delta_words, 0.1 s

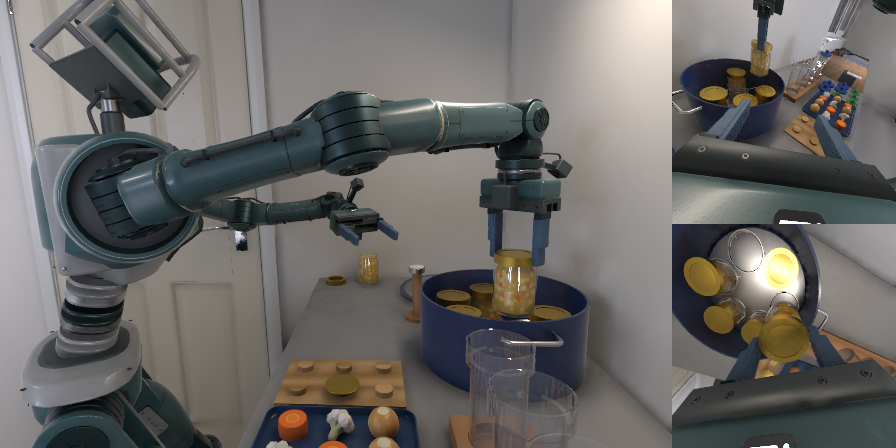R 286 164 619, 0 100 0, 52 0 -85, 64. L 78 174 847, 42 24 -88, -90 -1 -43, 90. Base. Camera 392, -1 17 99, 100 4 0

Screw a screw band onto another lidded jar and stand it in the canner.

R down 40 close 8 L right 0 B500500500
